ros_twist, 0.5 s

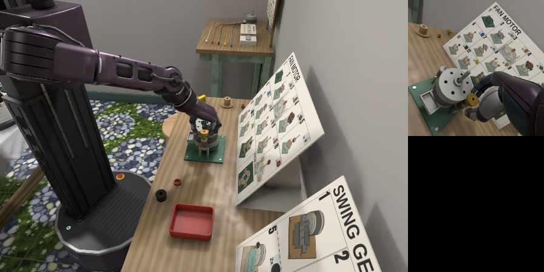R 557 16 111, 0 -1 -100, 78 62 -1, 30, tips 12 18 105, 20 60 105, 5 60 105, -8 33 52, -18 34 47. Base. Camera 825 -517 578, -35 69 -63, 89 45 0

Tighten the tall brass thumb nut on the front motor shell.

twist: {linear: {x: 0.002, y: -0.001, z: 0.001}, angular: {x: -0.01, y: 0.00, z: 1.47}}
gripper: {position: 0.030}
thumb: {thumb_x: 0.000, thumb_y: 0.000, thumb_z: 0.000}
index: {index_x: 0.000, index_y: 0.002, index_z: 0.000}
middle: {middle_x: 0.000, middle_y: 0.000, middle_z: 0.000}
ring: {ring_x: 0.000, ring_y: 0.000, ring_z: 0.004}
little: {little_x: 0.000, little_y: -0.001, little_z: 0.005}
cmd_vel: {linear: {x: 0.000, y: 0.000}, angular: {z: 0.000}}
